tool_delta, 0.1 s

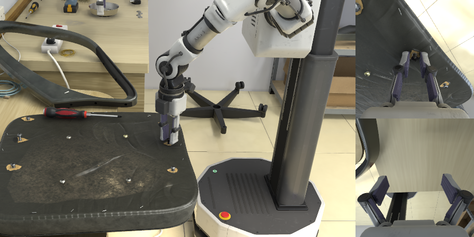R -274 528 1796, 0 100 0, -6 0 100, 96. L 11 669 1099, 1 100 0, 79 -1 -61, 20. Camera 767, 3 49 87, 100 -5 0

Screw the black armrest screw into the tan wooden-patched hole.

R500500500500500500500 L500500500500501441500
